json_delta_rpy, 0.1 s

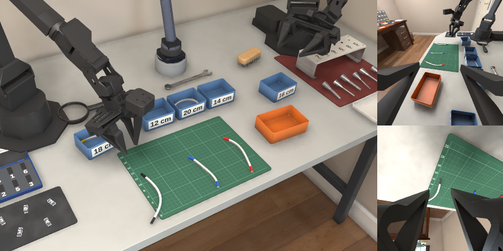R 340 -303 87, 33 18 -92, -42 91 3, 34. L 325 163 200, 21 -91 -37, -98 -19 -11, 66. Camera 996 -594 773, -62 42 -66, 52 85 5

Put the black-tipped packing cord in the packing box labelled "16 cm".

{"right": {"position": {"x": 9.9, "y": 3.5, "z": -3.5}, "rotation": {"roll": 0.5, "pitch": -0.1, "yaw": -3.5}}}
